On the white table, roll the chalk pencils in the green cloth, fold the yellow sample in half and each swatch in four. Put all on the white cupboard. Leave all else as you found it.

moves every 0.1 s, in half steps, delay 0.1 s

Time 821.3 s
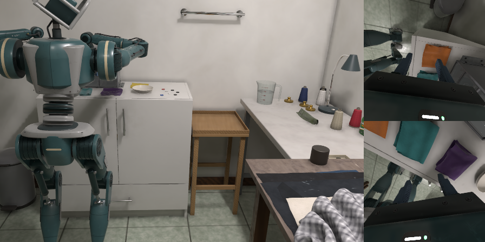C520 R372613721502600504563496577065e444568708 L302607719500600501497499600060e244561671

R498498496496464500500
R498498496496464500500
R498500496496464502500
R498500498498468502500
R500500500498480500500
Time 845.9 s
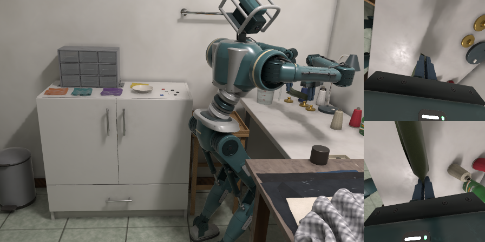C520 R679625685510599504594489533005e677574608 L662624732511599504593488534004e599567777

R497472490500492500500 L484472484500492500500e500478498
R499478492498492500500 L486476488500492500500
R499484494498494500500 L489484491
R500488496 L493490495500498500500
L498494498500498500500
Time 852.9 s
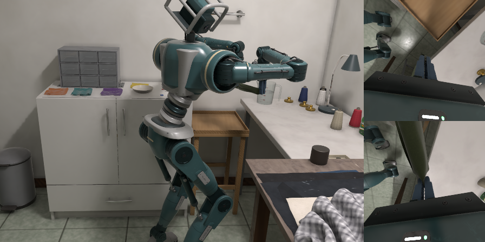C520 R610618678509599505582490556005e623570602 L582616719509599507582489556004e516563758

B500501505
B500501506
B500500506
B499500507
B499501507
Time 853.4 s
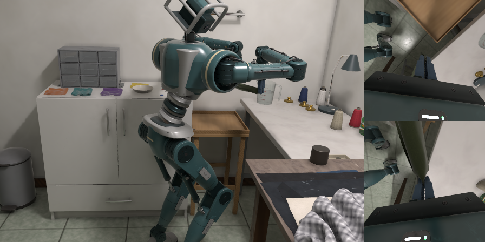C520 R609618680509599505581490557005e623570605 L580616721509599507581489558004e513563758

B500501508
B500501508
B500501508
B500501508
B500501509
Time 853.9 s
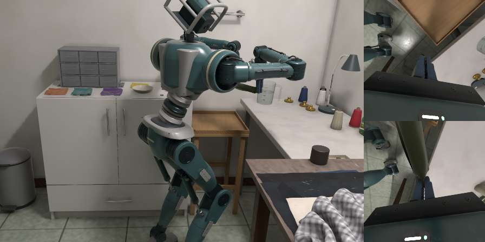C520 R607618683509599506580490560005e623570609 L577616724509599507579489560004e509563759

B499501509
B499501509
B500501508
B500501508
B500501509
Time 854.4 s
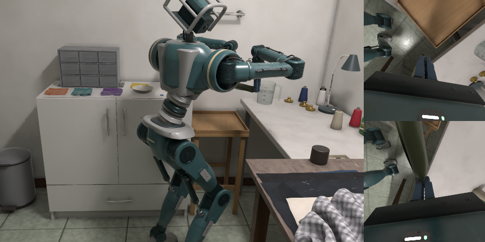C520 R605618687509599506577490562005e624570613 L574616726509599507577489563004e504563759

B500501509
B500501508
B500501507
B500500507
B499500507
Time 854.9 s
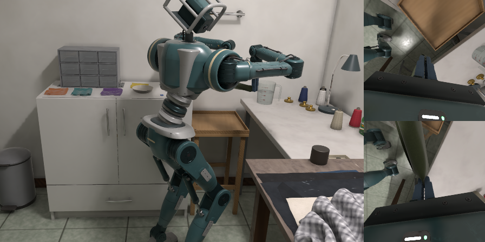C520 R603618691508599506575490565005e624570618 L570616729508599508575489565004e500563760

B499501507
B500501507
B500501506
B500500505
B500500504
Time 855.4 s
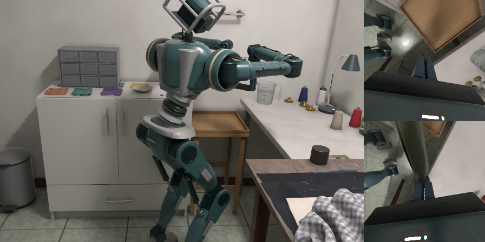C520 R601618694508599507574490567005e624570621 L568616731508599508573489567004e496563760

B500500504
hold
B500501502
hold
B500500501
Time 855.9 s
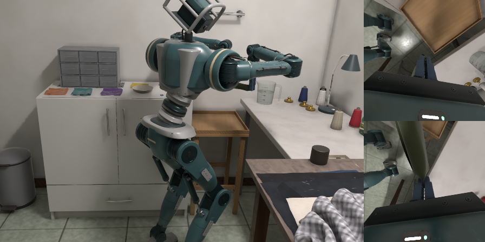C520 R600618695508599507573490568005e624570623 L566616732508599508572489568004e495563760

hold
B500500501
hold
B500500502
B500500503
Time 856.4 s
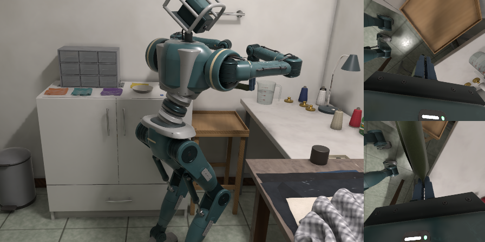C520 R600618695508599507573490568005e624570623 L566616732508599508572489568004e494563760

B500501504
B500501504
B500500504
B499500505
B499501506
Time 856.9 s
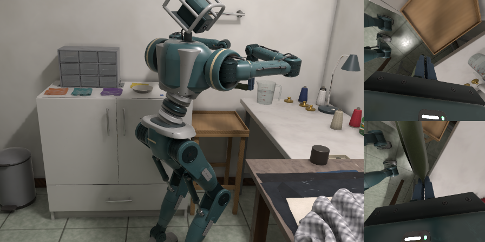C520 R599618697508599507572490569005e624570625 L564616733508599508571489569004e492563760

B500501506
B500501506
B500501507
B500501508
B500500508
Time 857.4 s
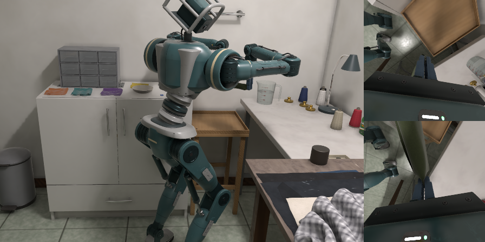C520 R597618699508599507570490571005e624570628 L562616735508599508570489571004e489563760

B500500508
B500501508
B499501508
B499501508
B500501509
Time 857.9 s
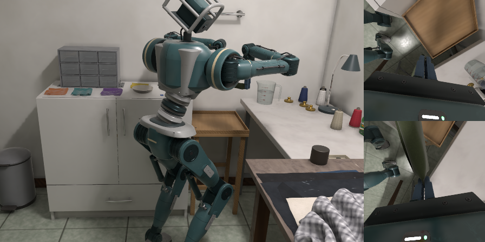C520 R594618702508599507568490573005e624570632 L558616737507599508567489573004e485563759

B500501509
B500501509
B500501509
B500501508
B500501508
